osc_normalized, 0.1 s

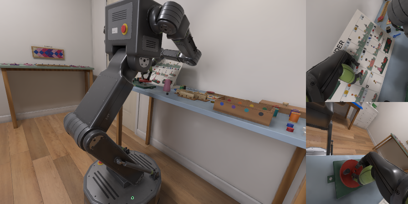R 278 148 871, -5 -3 -100, -77 63 2, 8, tips 16 31 124, 15 64 125, 7 45 62, -10 43 56, -22 41 51. L 484 263 995, 1 0 -100, -77 64 0, 13, tips 15 -27 124, 15 -67 125, 6 -44 74, -10 -41 66, -21 -40 60. Base. Camera -481 -637 1005, 71 64 -28, 69 -72 9

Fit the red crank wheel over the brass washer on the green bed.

[0.001, -0.001, -0.012, 0.000, 0.000, 0.000, 1.00, 0.000, 0.000, 0.000, 0.000, 0.000, 0.000, 0.000, 0.000, 0.000, 0.000, 0.000, 0.000, 0.000, 0.000, 0.000, 0.000, 0.000, 0.000, 0.000, 0.000, 0.000, 0.74, 0.000, 0.000, 0.000, 0.000, 0.000, 0.000, 0.000, 0.000, 0.000, 0.000, 0.000, 0.000, 0.000, 0.000, 0.000, 0.000, 0.000, 0.000]
